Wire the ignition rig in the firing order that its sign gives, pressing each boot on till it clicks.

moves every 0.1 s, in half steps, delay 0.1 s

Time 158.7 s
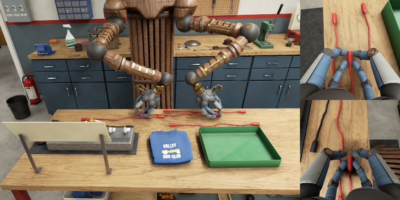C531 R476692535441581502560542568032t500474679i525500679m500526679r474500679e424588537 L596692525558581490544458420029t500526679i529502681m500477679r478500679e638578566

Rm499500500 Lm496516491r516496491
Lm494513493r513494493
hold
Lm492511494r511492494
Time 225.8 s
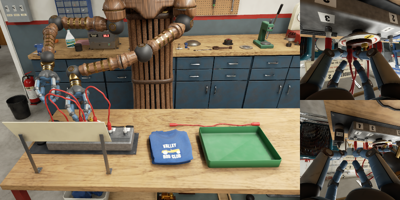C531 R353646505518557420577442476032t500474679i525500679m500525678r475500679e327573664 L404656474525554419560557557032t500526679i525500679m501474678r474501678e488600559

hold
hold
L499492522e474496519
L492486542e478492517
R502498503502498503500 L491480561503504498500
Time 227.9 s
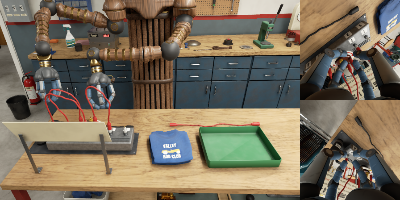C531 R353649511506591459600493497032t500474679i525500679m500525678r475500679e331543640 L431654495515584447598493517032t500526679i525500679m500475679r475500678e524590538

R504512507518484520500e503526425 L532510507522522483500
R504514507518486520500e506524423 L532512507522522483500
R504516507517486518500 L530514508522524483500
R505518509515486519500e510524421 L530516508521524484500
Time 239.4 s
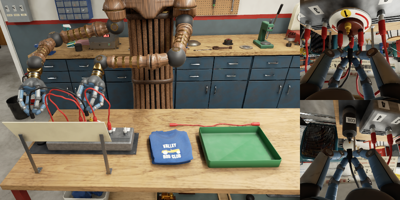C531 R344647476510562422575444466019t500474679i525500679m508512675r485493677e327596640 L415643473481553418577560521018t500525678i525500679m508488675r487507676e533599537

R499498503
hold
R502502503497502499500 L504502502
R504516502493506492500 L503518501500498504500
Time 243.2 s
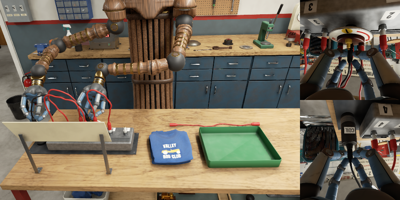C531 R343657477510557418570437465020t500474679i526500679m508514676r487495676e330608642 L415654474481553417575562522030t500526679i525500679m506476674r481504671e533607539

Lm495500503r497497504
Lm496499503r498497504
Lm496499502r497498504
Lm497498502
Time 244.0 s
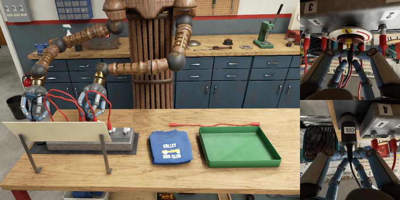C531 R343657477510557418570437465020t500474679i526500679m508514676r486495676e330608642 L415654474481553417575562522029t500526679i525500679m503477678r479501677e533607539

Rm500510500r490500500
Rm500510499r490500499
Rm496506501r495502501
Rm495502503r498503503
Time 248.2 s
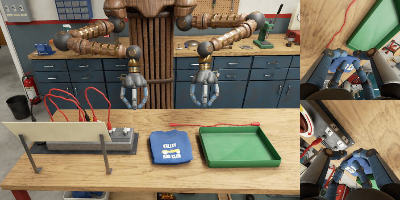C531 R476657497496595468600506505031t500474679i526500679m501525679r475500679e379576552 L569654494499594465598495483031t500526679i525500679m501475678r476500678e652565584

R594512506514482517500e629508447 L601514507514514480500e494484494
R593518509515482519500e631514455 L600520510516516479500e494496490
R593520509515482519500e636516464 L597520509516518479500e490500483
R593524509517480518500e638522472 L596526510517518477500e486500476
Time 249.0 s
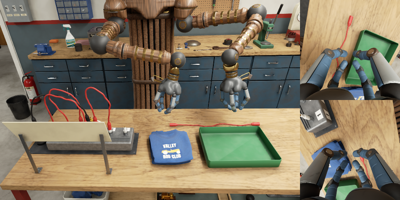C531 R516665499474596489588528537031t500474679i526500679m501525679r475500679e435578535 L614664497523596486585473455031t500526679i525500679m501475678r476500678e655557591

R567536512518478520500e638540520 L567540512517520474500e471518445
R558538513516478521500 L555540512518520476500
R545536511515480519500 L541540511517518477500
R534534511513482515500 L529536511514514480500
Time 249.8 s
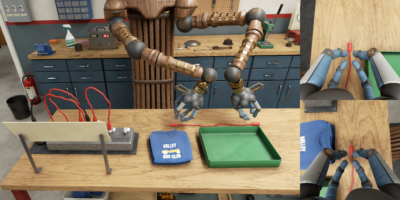C531 R537679503450587501565537567031t500474679i526500679m501525679r475500679e478589544 L636679501549587498561464429031t500526679i525500679m501475678r476500678e649560581

R499506505501496502500
L498502504
R499500505 L498500504500500500500
hold
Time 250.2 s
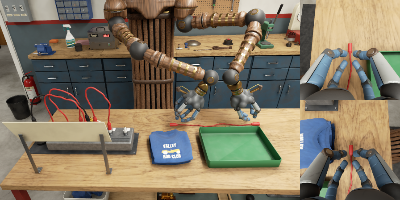C531 R537680503448585501562537569031t500474679i526500679m501525679r475500679e481591545 L636681501551586498559464427031t500526679i525500679m501475678r476500678e648561579

L501500502
R491508505499500503500 L507506500499500498500
R488516507500500504500 L514512501500500496500
R484524509501500506500 L524518502499500491500
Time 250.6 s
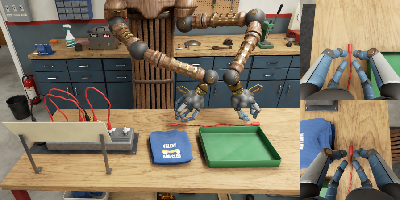C531 R537681503447585501562538569031t500474679i526500679m501525679r475500679e481591545 L637681501552586498558463427031t500526679i525500679m501475678r476500678e648561579

R484526509500498507500 L529524502500500488500
R484528509500498507500 L527528503499500491500
R485528506501498506500 L522528501499500494500e482538469
R487528505 L515528503e479534468
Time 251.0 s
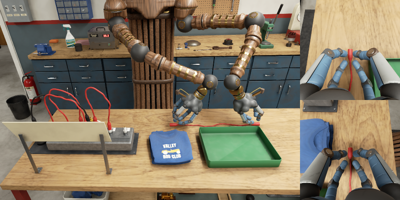C531 R534686504443582501559540569031t500474679i526500679m501525679r475500679e482595546 L643686501557582499556460427031t500526679i525500679m501475678r476500678e647565577

R490524506498500501500e523524517 L506526503e480538472
R491516505e527518515 L501514502499500498500
hold
L498500504
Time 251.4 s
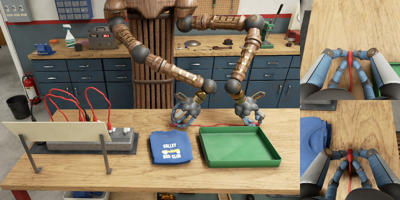C531 R532691504441581501558542570031t500474679i526500679m501525679r475500679e483597547 L646691501558581498555459428031t500526679i525500679m501475678r476500678e647568576

L498498504
hold
hold
L497498502
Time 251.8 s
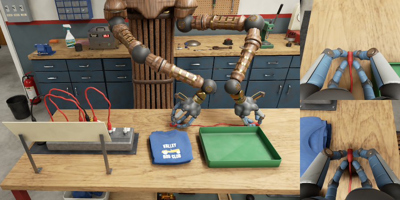C531 R532691504442581500558542570031t500474679i526500679m501525679r475500679e483597547 L645692501559581498555459428031t500526679i525500679m501475678r476500678e647568576

L495498503
hold
hold
L498498501
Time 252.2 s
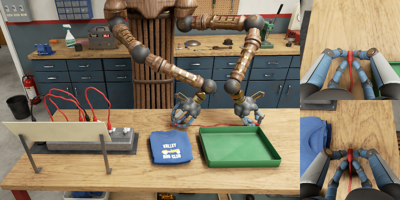C531 R532691504442581501558542570031t500474679i526500679m501525679r475500679e483597547 L645691501559581498555459428031t500526679i525500679m501475678r476500678e647568576

hold
Lm499510500r511500499
Lm499515495r515500495
Lm500517493r516500493
Lm499520488r519498488
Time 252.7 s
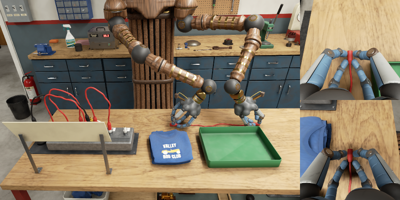C531 R532691504442581501558542570031t500474679i526500679m501525679r475500679e483597547 L645691501559581498555459428025t500526679i525500679m501481678r482501678e647568576

Lm495520487r519495488
Lm492517488r517493489
Lm490513491r513491491
Lm490512492r512490492
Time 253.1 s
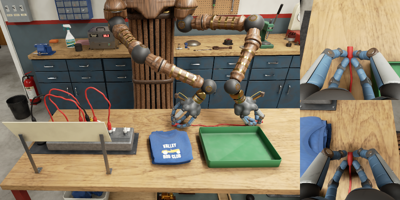C531 R532691504442581501558542570031t500474679i526500679m501525679r475500679e483597547 L645691501559581498555459428016t500525678i525500679m506490674r490506674e647568576

hold
hold
hold
Lm500490500r490500500
hold
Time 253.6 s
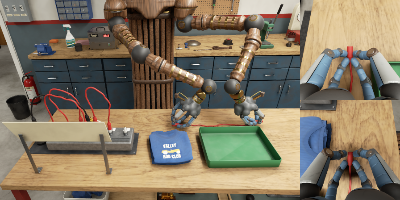C531 R532691504442581501558542570031t500474679i526500679m501525679r475500679e483597547 L645691501559581498555459428016t500525678i525500679m505490673r490506673e647568576

Lm501490500r490501500
Lm499488502r488499502
Lm497492504r492496504
Lm496496505r496495505
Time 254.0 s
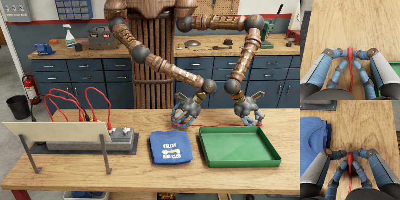C531 R532691504442581501558542570031t500474679i526500679m501525679r475500679e483597547 L645691501559581498555459428030t500526678i525500679m505476674r476505674e647568576

Lm497501503r500496503
Lm498502502r502498502
hold
hold
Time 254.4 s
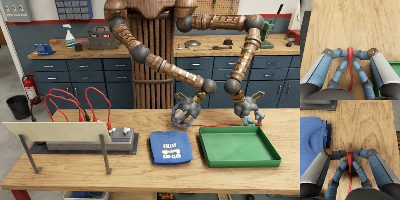C531 R532691504442581501558542570031t500474679i526500679m501525679r475500679e483597547 L645691501559581498555459428031t500526679i525500679m501475679r475501679e647568576

hold
L513500502
L524500502
L518500503500498500500
hold
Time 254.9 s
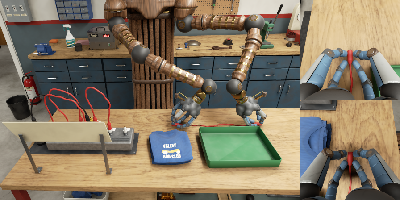C531 R532691504442581501558542570031t500474679i526500679m501525679r475500679e483597547 L648691501559581499555459428031t500526679i525500679m501475679r475500679e647568577

hold
hold
Lm499512498r512500498
Lm499516494r516500494
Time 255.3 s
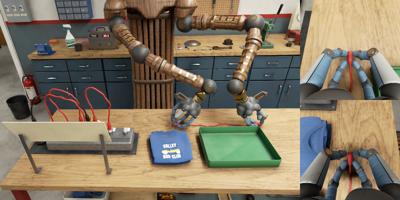C531 R532691504442581501558542570031t500474679i526500679m501525679r475500679e483597547 L648691501559581499556459428031t500526679i525500679m501476679r476500679e648568577

Lm500517492r517499492
Rm499500500 Lm498518490r518497490
Lm495514492r514495492
Rm498500500 Lm493511494r511493494
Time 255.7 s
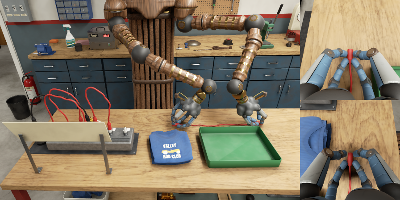C531 R532691504442581501558542570032t500474679i526500679m500525679r475500679e483597547 L648691501559581499556459428020t500526678i525500679m506486676r486505676e648568577

hold
Rm499499500
hold
hold
Rm500498500 Lm493517490r517493490
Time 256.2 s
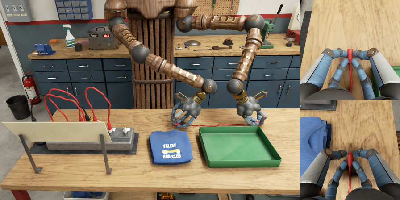C531 R532691504442581501558542570032t500474679i526500679m500525679r475500679e483597547 L648691501559581499556459428020t500525678i525500679m506486676r486505676e648568577

Lm492517490r517492490
hold
Lm491515491r515491491
hold
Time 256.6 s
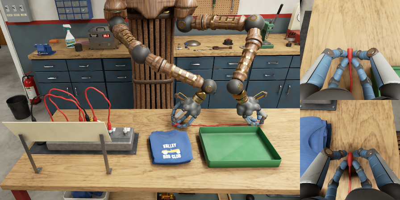C531 R532691504442581501558542570031t500474679i526500679m500524679r475500679e483597547 L648691501558581499556459428019t500525678i525500679m507487675r487507675e648568577

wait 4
Rm500505500r495500500
Rm500507500r493500500
Rm500508500r492500500
Rm500502500r498500500
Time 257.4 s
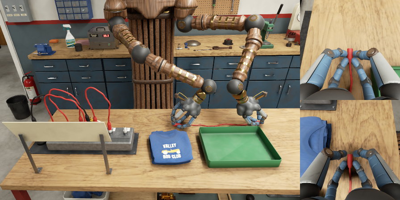C531 R532691504442581501558542570035t500474679i526500679m500528679r471500679e483597547 L649691501559581499556459428018t500525678i525500679m507487675r488507675e648568577

Rm500499500r502500500
Rm500497501r505500501
Rr504500500
Rm500499500r501500500
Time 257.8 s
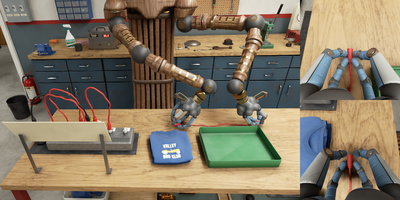C531 R532691504442581501558542570035t500474679i526500679m500529680r471500679e483597547 L649691501559581499556459428018t500525678i525500679m507488675r488507675e648568577

hold
Rm500501499r498500500
hold
Rm500502500
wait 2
R496500505
R494500506
hold
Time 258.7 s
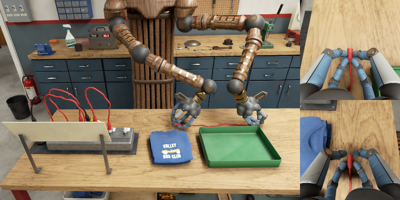C531 R532691505442581501558542570036t500474679i526500679m500529679r471500679e483597547 L648691501559581499556459428018t500525678i525500679m507488675r488507675e648568577

hold
hold
R502500503500504500500
R505500504500508500500
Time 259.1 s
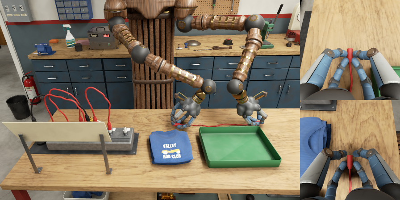C531 R532691505442581501559542569036t500474679i526500679m500530679r471500679e482597546 L648691501559581499556459428018t500525678i525500679m507488675r488507675e648568577

R503500505500508500500
hold
hold
Rm500490500r510500500
Rm500486496r514500496
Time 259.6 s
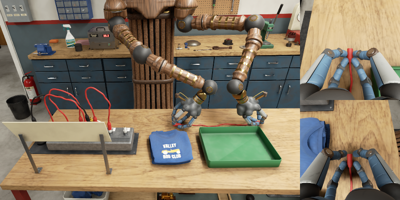C531 R533691505441581503562542567036t500474679i526500679m500530679r471500679e484598548 L648691501559581499556459428018t500525678i525500679m507488675r488507675e648568577

Rm500484495r516500495
Rm499482492r519501491
Rm496481490r519504489
Rm493484491r517507490
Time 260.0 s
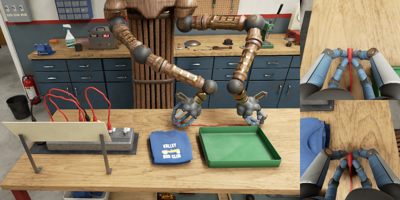C531 R533691505442581503562542567026t500474679i526500679m504519678r481496678e484598548 L648691501559581499556459428018t500525678i525500679m507488675r488507675e648568577

Rm491487492r514510492
Rr513510493
Rm490487493
hold
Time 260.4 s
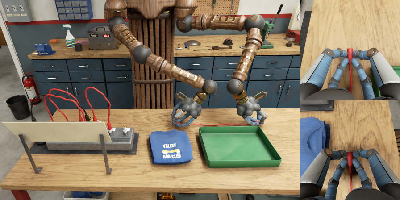C531 R533691505442581503562542567024t500474679i526500679m506517676r484494676e484598548 L648691501558581499556459428018t500525678i525500679m507488675r488507675e648568577

hold
Rm493484492r516507492
hold
hold
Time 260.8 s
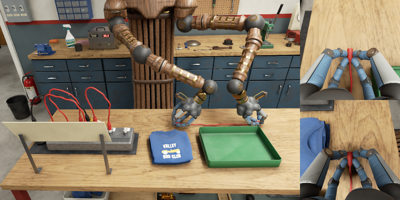C531 R533691505442581503562542567023t500474679i526500679m506517677r484494677e484598548 L648691501558581499556459428018t500525678i525500679m507488675r488507675e648568577

Rr515509492
Rm491486493
hold
hold
hold
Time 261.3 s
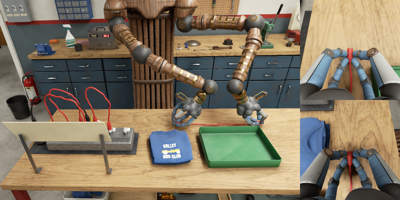C531 R533691505442581503562542567023t500474679i526500679m507516677r485493677e484598548 L648691501558581499556459428018t500525678i525500679m507488675r488507675e648568577

hold
Rm492482490r518509490
Rm491482490
hold
hold
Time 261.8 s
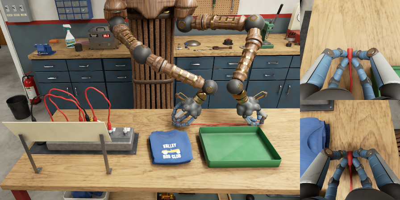C531 R533691505442581503562542567022t500474679i526500679m508515677r486492676e484598548 L648691501558581499556459428018t500525678i525500679m507487675r488507675e648568577

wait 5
Rm500510500r490500500
hold
Rm500510500r490500500
Rm499509501r489502500
